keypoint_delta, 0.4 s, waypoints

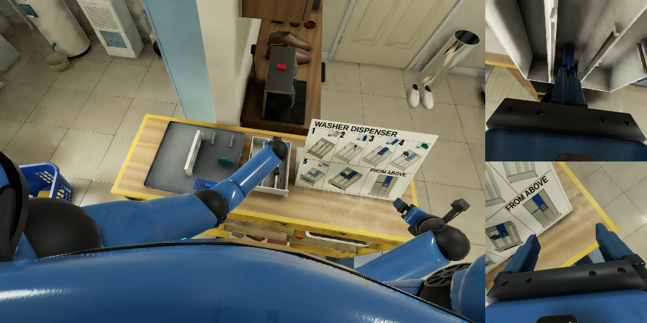R 542 717 186, 36 78 51, 81 2 -59, 94. L 136 847 502, 10 83 56, -99 0 17, 3. Base. Head 9 63. Camera 907, 0 89 45, 100 0 0

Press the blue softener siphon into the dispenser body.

R500500501 L500500500489501500511501496 B500500500 E500500
